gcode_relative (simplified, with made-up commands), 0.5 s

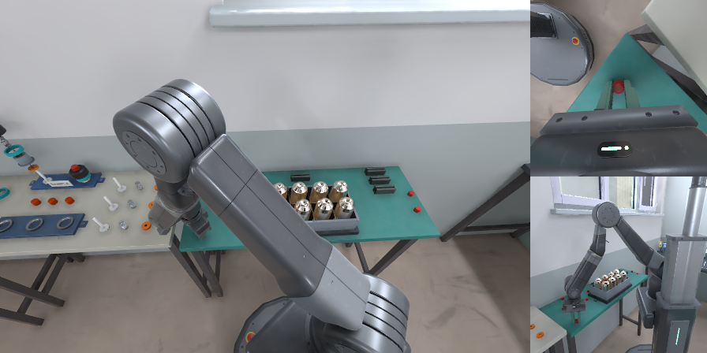R -48 489 15, 0 0 -100, -13 99 0, 19. Base. Camera -121 62 745, 43 50 -75, 76 -65 0

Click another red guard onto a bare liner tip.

G91 G1 X12.9 Y-8.2 Z27.9 A0.0 B0.0 C0.0 S0.0
